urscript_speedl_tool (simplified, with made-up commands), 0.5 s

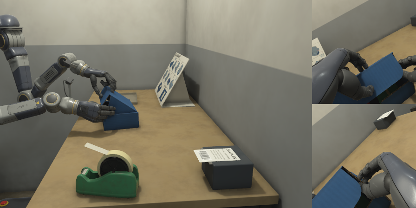R -191 332 1095, 73 29 62, 65 0 -76, 1, tips 15 36 124, 23 52 126, 6 51 126, -10 43 56, -22 42 51. L -225 277 1189, 39 89 -24, -92 39 -3, 40, tips 15 -18 125, 24 -73 126, 7 -74 125, -10 -40 66, -21 -40 59. Base. Camera 422, 0 27 96, 100 1 0

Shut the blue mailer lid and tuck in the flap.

right: speedl(in_tool([0.000, 0.000, 0.000, 0.00, 0.00, 0.00]), a=5)
right: rq_move(255)
right: set_thumb([0.000, 0.000, 0.000])
right: set_index([0.000, 0.000, 0.000])
right: set_middle([0.000, 0.000, 0.000])
right: set_ring([0.000, 0.000, 0.000])
right: set_little([0.000, 0.000, 0.000])
left: speedl(in_tool([-0.007, -0.012, 0.012, 0.28, 0.14, 0.28]), a=5)
left: rq_move(208)
left: set_thumb([0.001, -0.008, -0.004])
left: set_index([0.000, 0.003, -0.002])
left: set_middle([0.000, 0.004, -0.001])
left: set_ring([0.000, 0.000, -0.005])
left: set_little([-0.001, 0.000, -0.005])
set_base([0.000, 0.000, 0.000])
